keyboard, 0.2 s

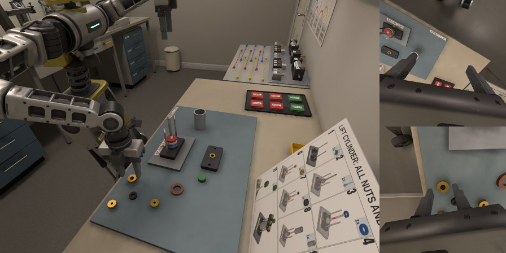R -205 476 408, 0 100 0, 99 0 -13, 42. L -94 167 826, 0 100 0, 7 0 100, 110. Base. Camera 526, -3 60 80, 100 5 0

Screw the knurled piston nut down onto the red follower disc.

R> f10
